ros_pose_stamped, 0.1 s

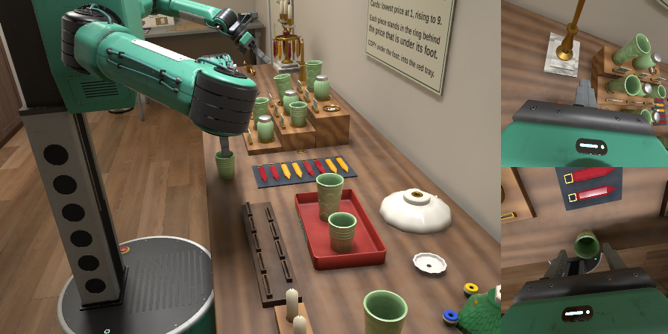R 344 -178 851, 0 0 -100, -2 -100 0, 72. L 560 357 944, 66 -26 -70, -9 -96 27, 0. Base. Camera 295 -1222 1313, 10 89 -46, 99 -14 -6
right_pose: {position: {x: 0.3445, y: -0.1778, z: 0.8510}, orientation: {x: -1.000, y: 0.008, z: -0.002, w: 0.000}}
right_gripper: {position: 0.0716}
left_pose: {position: {x: 0.5600, y: 0.3571, z: 0.9441}, orientation: {x: 0.923, y: 0.008, z: 0.358, w: 0.141}}
left_gripper: {position: 0.0000}
base: {forward: 0.0000, left: 0.0000, turn_left: 0.000}

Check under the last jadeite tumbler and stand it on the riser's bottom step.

right_pose: {position: {x: 0.3442, y: -0.1806, z: 0.8435}, orientation: {x: -1.000, y: 0.008, z: -0.002, w: 0.000}}
left_pose: {position: {x: 0.5600, y: 0.3570, z: 0.9442}, orientation: {x: 0.923, y: 0.008, z: 0.358, w: 0.142}}
left_gripper: {position: 0.0010}
base: {forward: -0.0001, left: -0.0001, turn_left: 0.000}
